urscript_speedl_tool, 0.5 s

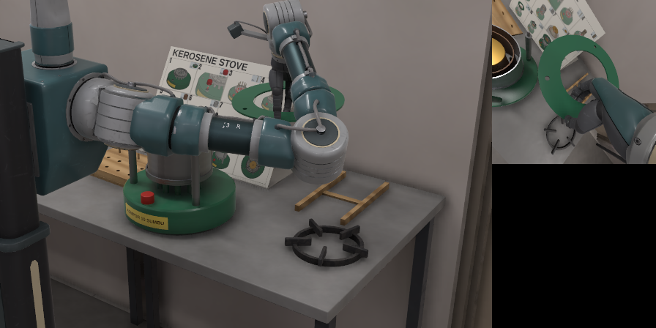R 77 570 1557, -5 97 -25, 24 26 94, 32, tips 15 24 124, 24 71 125, 6 71 125, -10 42 56, -22 41 51. Base. Camera 840, 0 40 91, 100 -1 0

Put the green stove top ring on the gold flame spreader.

speedl(in_tool([0.092, -0.078, 0.004, 0.00, -0.18, -0.69]), a=5)
rq_move(209)
set_thumb([0.000, 0.000, 0.000])
set_index([0.000, 0.000, 0.000])
set_middle([0.000, 0.000, 0.000])
set_ring([0.000, 0.000, 0.000])
set_little([0.000, 0.000, 0.000])
set_base([0.000, 0.000, 0.000])
